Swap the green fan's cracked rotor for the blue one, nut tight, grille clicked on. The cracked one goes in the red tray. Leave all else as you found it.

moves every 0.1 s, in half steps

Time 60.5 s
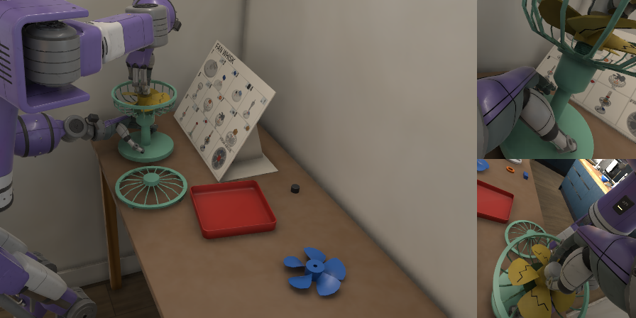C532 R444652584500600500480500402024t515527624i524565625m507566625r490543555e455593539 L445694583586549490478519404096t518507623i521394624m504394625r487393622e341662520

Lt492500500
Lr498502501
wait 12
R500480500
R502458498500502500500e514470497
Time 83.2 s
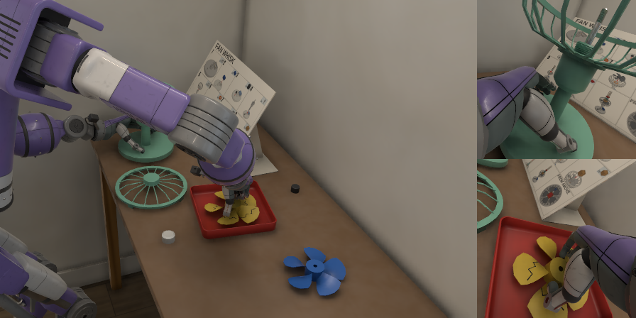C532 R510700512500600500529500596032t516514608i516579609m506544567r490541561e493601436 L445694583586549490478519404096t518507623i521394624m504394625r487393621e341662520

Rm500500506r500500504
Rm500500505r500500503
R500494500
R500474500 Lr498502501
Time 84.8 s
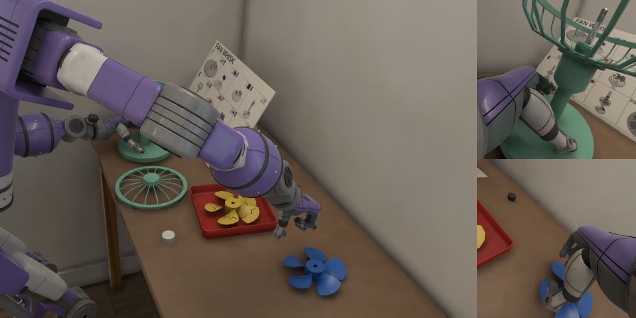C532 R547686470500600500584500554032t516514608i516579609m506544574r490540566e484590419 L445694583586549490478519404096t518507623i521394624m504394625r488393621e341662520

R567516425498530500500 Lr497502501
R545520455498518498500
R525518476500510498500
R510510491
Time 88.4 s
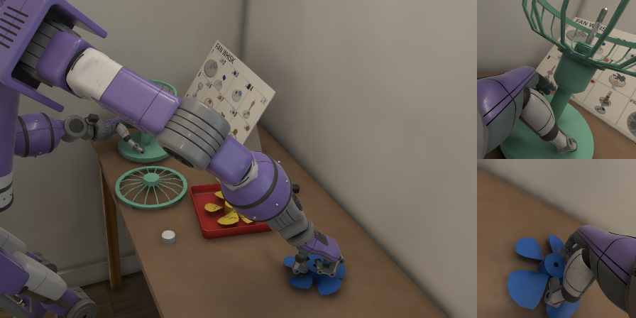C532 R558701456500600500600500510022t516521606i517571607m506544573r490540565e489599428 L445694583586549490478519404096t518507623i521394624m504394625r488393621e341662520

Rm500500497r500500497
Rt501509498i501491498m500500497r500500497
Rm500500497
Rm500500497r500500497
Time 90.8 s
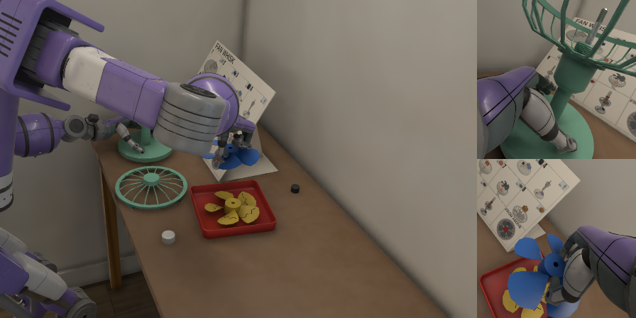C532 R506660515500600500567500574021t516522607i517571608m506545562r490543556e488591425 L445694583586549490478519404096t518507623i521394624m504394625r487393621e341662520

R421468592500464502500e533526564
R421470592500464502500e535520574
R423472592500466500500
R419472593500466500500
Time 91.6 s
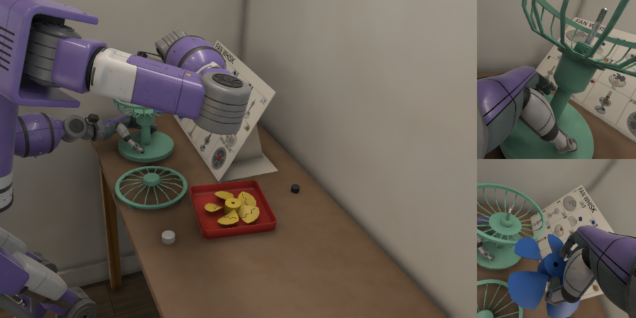C532 R472648555500600500522500598021t516522607i517571608m506545562r490543556e500600463 L445694583586549490478519404096t518507623i521394624m504394625r487393621e341662520

R419478593500472500500e495502620 Lr498503501
R419482593500474502500t502511496e486504616
R424488587500476502500e478504608
R430494580502480500500e471504597
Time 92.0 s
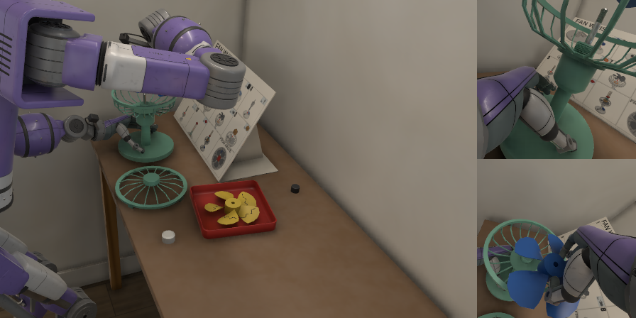C532 R455644575500600499502501600021t517522607i517571608m506545562r490543556e497601488 L445694583586549490478519404096t518507623i521394624m504394625r487393621e341662520

R445504564502486500500e473506572
R468514538502492500500
R488518517500496500500
R497510505500498502500 Lr498502501
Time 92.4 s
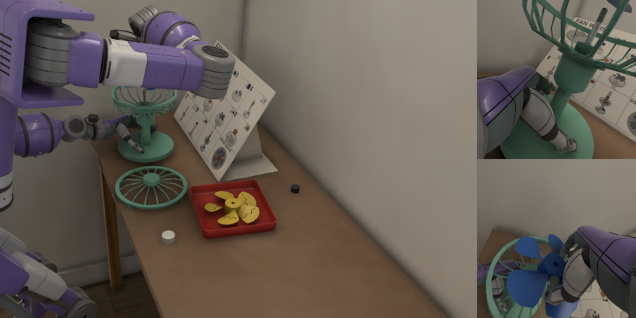C532 R446646584500600499495501600021t517522607i517571608m506545562r490543556e493602499 L445694583586549490478519404096t518507623i521394624m504394625r487393621e341662520

hold
hold
hold
hold
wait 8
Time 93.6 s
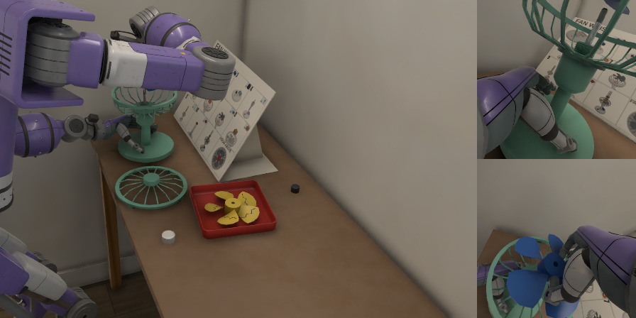C532 R446646584500600500494500600021t517522607i517571608m506545562r490543556e493603499 L445694583586549490478519404096t518507623i521394624m504394625r488393622e341662520

R502510502
R504522499
R504526499
R502524500
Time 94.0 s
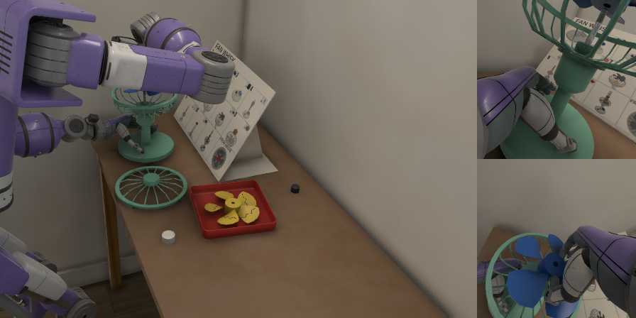C532 R447650584499600500494500600021t517522607i517571608m506545562r490543556e492605498 L445694583586549490478519404096t518507623i521394624m504394625r488393622e341662520

R500528500
R500530502
R500532502
R500532500
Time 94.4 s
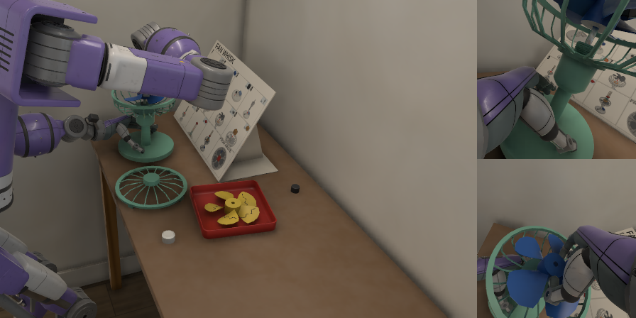C532 R447657584500600500494500600021t517522607i517571608m506545562r490543556e492608498 L445694583586549490478519404096t518507623i521394624m504394625r488393622e341662520

R500532500
R500530500
R500518500
hold
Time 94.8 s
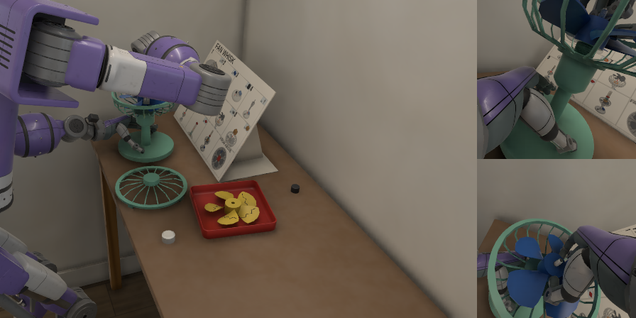C532 R447662584500600500494500600021t517522607i517571608m506545562r490543556e491611497 L445694583586549490478519404096t518507623i521394624m504394625r488393622e341662520

Lr497502500
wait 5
Lr498502501
hold
Rt500510497
R500502502t500505499i501494498
Rt500499500i500500501
Ri500501500
Rt500498500i500502500
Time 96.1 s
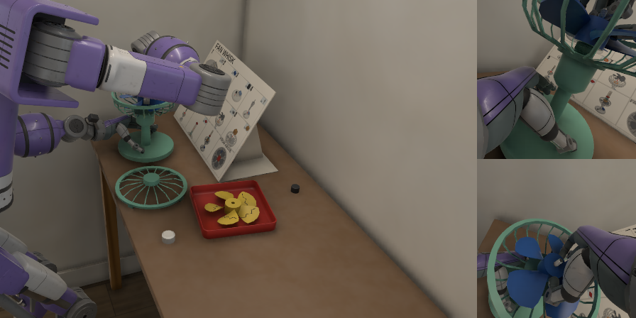C532 R447662584500600500494500600023t517521607i517572608m506545562r490543556e491611497 L445694583586549490478519404096t518507623i521394624m504394625r487393621e341662520

Rt500498500i500502500 Lr498502501
Rt499497500i500503500
Rt498493503i498508502m500499505r500498504
Ri498507502m500498507r500497506
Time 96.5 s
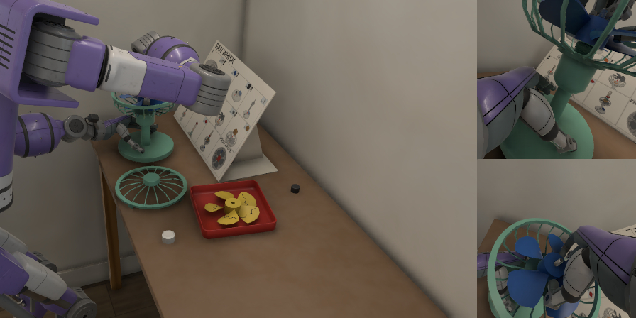C532 R447662584500600500494500600031t516515608i516578609m506544565r490542558e491611497 L445694583586549490478519404096t518507623i521394624m504394625r488393622e341662520

Rt499496502m500498508r500497507
Rm500500506r500499506
Rm500501505
hold
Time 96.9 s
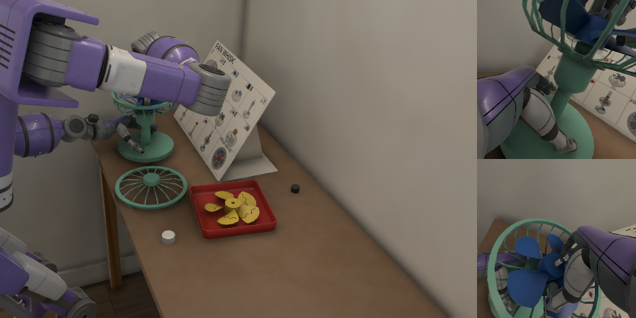C532 R447662584500600500494500600034t515513609i515581610m506544573r490540565e491611497 L445694583586549490478519404096t518507623i521394624m504394625r488393622e341662520

R500486500r500500501 Lt492500499
R500462500e507474505
R502450500
R500450502
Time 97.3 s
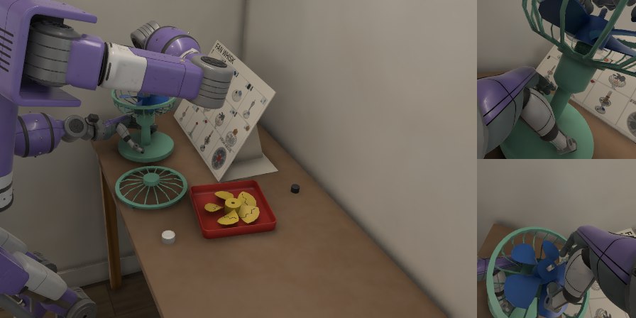C532 R447654584500600500494500600034t515513609i515581610m506544574r490540566e492607498 L445694583586549490478519404096t518507623i521394624m504394625r488393622e341662520

R500468500 Lr497503501
R500486502
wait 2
R500500500
hold
Rt500500501i500501502m500500501
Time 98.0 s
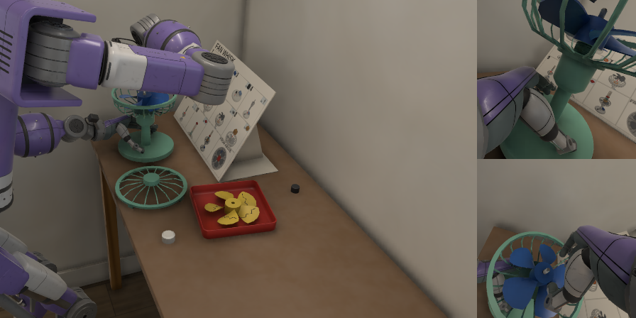C532 R447651584500600500494500600034t515513609i515581610m506544574r490540566e492605498 L445694583586549490478519404096t518507623i521394624m504394625r487393622e341662520

Rt501495508i501507510m499501514
Rt501487513i503517514m498516537
Rt500480512i506521511m499540547
Rt499482506i507513504m501553534
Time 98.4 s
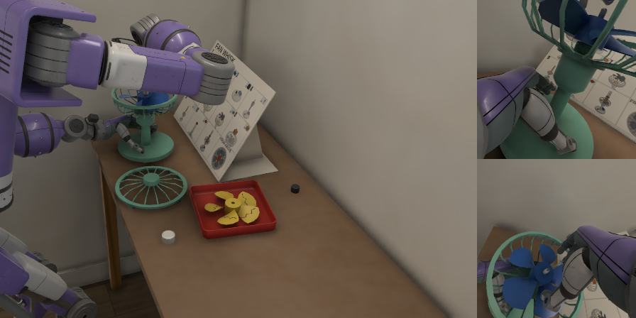C532 R447651584500600500494500600064t516500622i518599624m504558612r490540566e492605498 L445694583586549490478519404096t518507623i521394624m504394625r487393622e341662520

Rt501489501m502543514
Rt500494499i503503500m502527502
Lr498503500
hold
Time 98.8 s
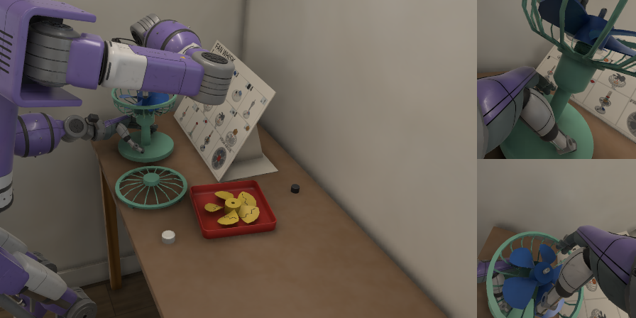C532 R447651584500600500494500600096t516488623i524606624m507605626r490540566e492605498 L445694583586549490478519404096t518507623i521394624m504394625r487393622e341662520

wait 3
Lr498503501
R502498500t500503501i500493502m500498500
R508482492500498498500t500508501i500488501m500492499 Lr498504502
R519468477500494498500t500511502i500485501m500489500
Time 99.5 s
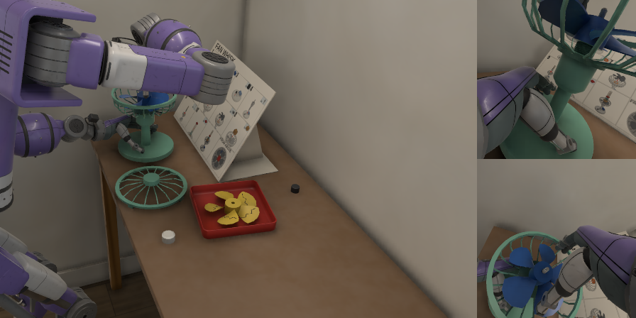C532 R447649583500600500494500600095t516491624i524599626m507603625r490540566e493604497 L445694583586549490478519404096t518507623i521394624m504394625r487393621e341662520

R539474448500490500500t499511501i500489500m500488500
R556488421500488502500t499512500i500489500m500488500
R562504406500484500500t500510500i500489500m500488500e530484382 Lr498503501
R560516396500480500500t500509500i500496500m500488500e520482372
